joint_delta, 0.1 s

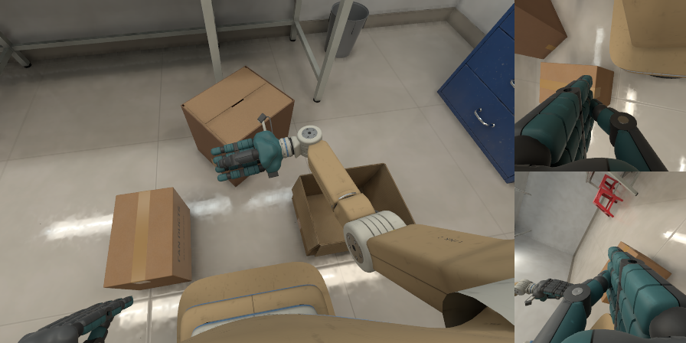R joints 30 6 64 86 -82 52, 533 30 468, 0 98 -19, 49 -16 -86, 0, tips 0 13 180, 43 25 197, 14 25 197, -14 25 197, -43 25 197. L joints -56 49 134 41 -30 16, 169 342 438, 40 -24 -88, -92 -12 -38, 0, tips 0 -13 180, 43 -25 197, 14 -25 197, -14 -25 197, -43 -25 197. Torso joints 198. Head -9 61. Camera 158 -9 1074, 48 -8 -88, -16 -99 0

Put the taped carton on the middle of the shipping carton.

R500503529500500514500t500529477i500490498m500491499r500491499l500490498 L495512507485519520500t500474479i500510499m500509499r500509499l500510499 T477
